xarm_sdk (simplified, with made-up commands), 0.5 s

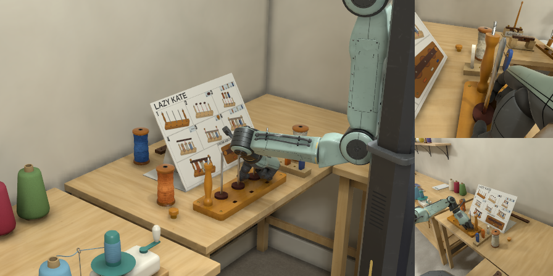R 462 16 24, 43 -5 -90, -11 -99 0, 25, tips 23 26 129, 22 86 131, 8 54 77, -14 51 68. Base. Camera -1031 1343 1013, 73 -56 -39, -60 -80 1
arm.set_servo_cartesian([461.7, 16.2, 23.6, 179.8, -25.8, -6.4])
arm.set_gripper_position(184)
arm.move_thumb(23.1, 26.0, 128.5)
arm.move_index(22.5, 86.0, 130.7)
arm.move_middle(8.1, 54.3, 76.8)
arm.move_ring(-13.7, 51.4, 67.9)
base.move(0.0, 0.0, 0.0)

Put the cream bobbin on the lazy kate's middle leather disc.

arm.set_servo_cartesian([461.8, 16.3, 46.9, 179.8, -25.8, -6.4])
arm.set_gripper_position(215)
arm.move_thumb(22.7, 23.9, 128.6)
arm.move_index(21.8, 89.8, 130.7)
arm.move_middle(8.1, 53.2, 87.9)
arm.move_ring(-13.6, 48.9, 79.2)
base.move(0.1, 0.0, 0.0)
